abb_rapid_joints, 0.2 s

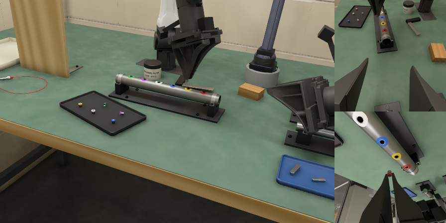R joints 36 -5 115 47 81 -31, 306 -114 899, 21 36 -91, -93 37 -7, 8. L joints 9 4 136 33 27 85, 285 92 909, -8 -89 -45, -96 18 -19, 75. Camera 977 175 1189, -79 -40 -47, -47 88 4
T_ROB_R: MoveAbsJ [36.1,-5.1,115.2,47.0,80.5,-31.2], vmax, fine, tool0;
T_ROB_R: g_MoveTo 7.9;
T_ROB_L: MoveAbsJ [8.6,4.2,135.5,33.3,26.9,85.2], vmax, fine, tool0;
T_ROB_L: g_MoveTo 75.0;

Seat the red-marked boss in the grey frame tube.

T_ROB_R: MoveAbsJ [41.7,-1.8,112.9,47.1,80.7,-29.7], vmax, fine, tool0;
T_ROB_R: g_MoveTo 4.7;
